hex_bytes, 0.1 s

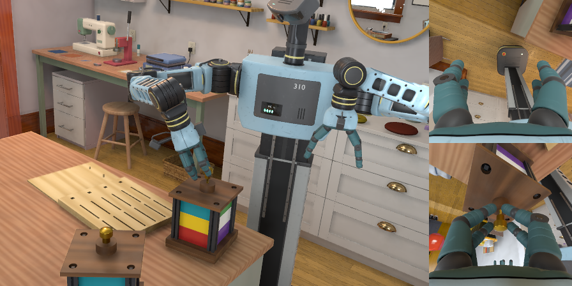R 5 495 1064, 44 90 2, -6 0 100, 6, tips 19 -13 130, 19 9 128, -19 19 131, -19 -19 131. L 347 435 1089, 0 100 0, -96 0 29, 112, tips 19 66 131, 19 -66 131, -19 -66 131, -19 66 131. Base. Camera 712, 3 36 93, 100 -8 0

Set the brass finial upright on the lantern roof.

800800800800800800F4F8008517DF80077A7D28007807D28008807D1800800800800800800000800800800800800800800800800800800800800800800
